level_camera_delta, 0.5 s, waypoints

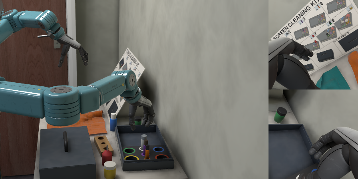R 35 557 1218, -3 100 2, 74 1 67, 44, tips 15 17 124, 21 76 125, 4 76 125. L -263 434 1587, 0 100 0, -92 0 -40, 96, tips 15 12 123, 21 -106 124, 4 -106 125. Base. Camera 665, 1 33 95, 100 -3 0

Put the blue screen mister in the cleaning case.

R395506673497500496501t500500500i500500500m500500500 L500500500
